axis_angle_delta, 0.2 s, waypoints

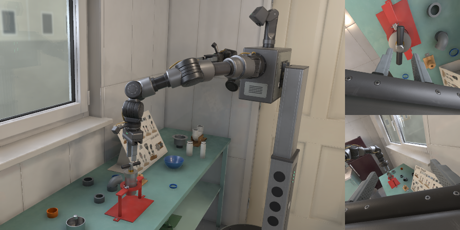R 447 -16 609, 34 94 -7, 93 -35 -9, 110. L 393 756 243, 1 1 -100, 86 -51 1, 40. Camera -394 1822 779, 47 -84 -25, -87 -50 5

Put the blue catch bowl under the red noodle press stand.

right position: -0.1 -0.1 0.0
left position: 2.0 -4.5 0.3; rotation: 0.40 -0.52 -0.75 8.1
